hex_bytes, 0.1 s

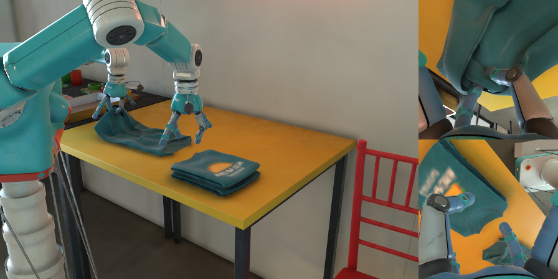R -60 389 1043, 0 100 1, -78 0 63, 50, tips 0 -32 123, 96 0 108, 0 32 123, -92 0 113. L -359 456 1490, -15 98 12, 80 20 -57, 2, tips 0 5 122, 97 0 108, 0 -10 122, -95 0 110. Base. Camera 534, 0 36 93, 100 1 0

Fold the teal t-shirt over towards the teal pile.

8008008008008008009A78008008008008008008008008008008008007FE83D7AB8457FD803FFB800800800800800800800800800800800800800800800
